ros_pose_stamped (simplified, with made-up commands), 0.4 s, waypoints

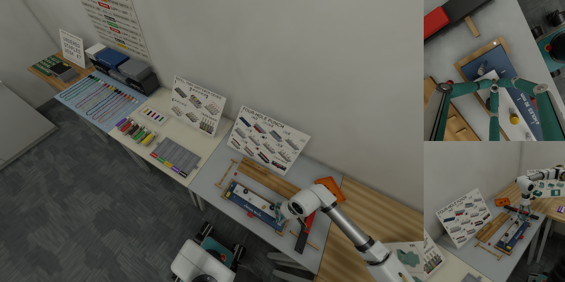R 398 -177 86, 0 0 -100, -49 87 0, 10, tips 0 -11 201, 10 6 201, -10 6 201. Base. Camera 92 29 1044, 45 29 -85, 54 -84 -1
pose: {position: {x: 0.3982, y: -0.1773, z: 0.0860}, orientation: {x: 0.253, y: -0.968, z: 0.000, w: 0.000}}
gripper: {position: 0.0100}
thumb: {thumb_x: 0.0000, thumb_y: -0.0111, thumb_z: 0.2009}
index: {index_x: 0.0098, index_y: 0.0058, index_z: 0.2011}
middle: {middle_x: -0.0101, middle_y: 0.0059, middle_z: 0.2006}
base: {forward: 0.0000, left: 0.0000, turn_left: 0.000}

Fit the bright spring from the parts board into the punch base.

pose: {position: {x: 0.3986, y: -0.1733, z: 0.0741}, orientation: {x: 0.252, y: -0.963, z: 0.089, w: 0.026}}
gripper: {position: 0.0000}
thumb: {thumb_x: 0.0000, thumb_y: -0.0056, thumb_z: 0.1995}
index: {index_x: 0.0021, index_y: 0.0006, index_z: 0.1980}
middle: {middle_x: -0.0014, middle_y: 0.0012, middle_z: 0.1974}
base: {forward: 0.0000, left: 0.0001, turn_left: 0.000}
